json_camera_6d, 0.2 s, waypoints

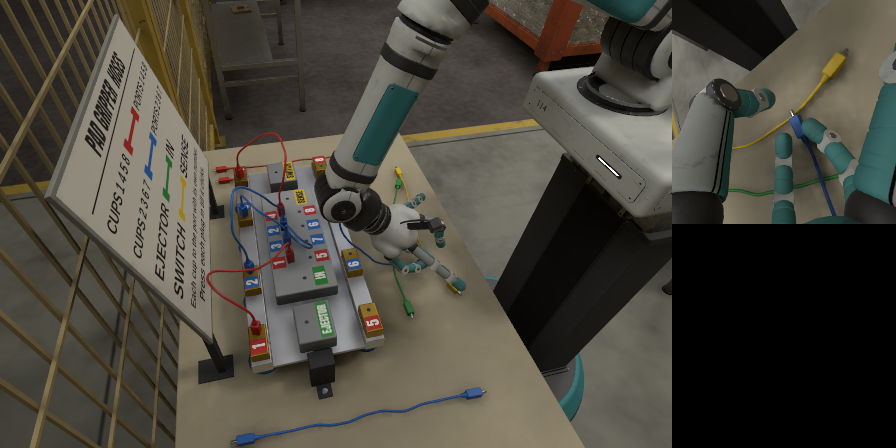R 183 52 804, 71 39 58, -68 57 45, 37, tips 0 -27 147, 113 -37 129, 15 21 147, -16 21 147, -113 -37 129. Base. Camera 668, 1 -69 -73
{"arm": {"position": [0.183, 0.052, 0.804], "rotation": [0.161, 0.719, -0.676, -0.684, 0.575, 0.448], "gripper": 0.037, "thumb": [0.000, -0.027, 0.147], "index": [0.113, -0.037, 0.129], "middle": [0.015, 0.021, 0.147], "ring": [-0.016, 0.021, 0.147], "little": [-0.113, -0.037, 0.129]}, "base": [0.000, 0.000, 0.000]}

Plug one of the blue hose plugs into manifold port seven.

{"arm": {"position": [0.183, 0.056, 0.812], "rotation": [0.165, 0.717, -0.677, -0.675, 0.583, 0.453], "gripper": 0.037, "thumb": [0.000, -0.026, 0.147], "index": [0.113, -0.037, 0.129], "middle": [0.015, 0.021, 0.147], "ring": [-0.016, 0.021, 0.147], "little": [-0.113, -0.037, 0.129]}, "base": [0.000, 0.000, 0.000]}
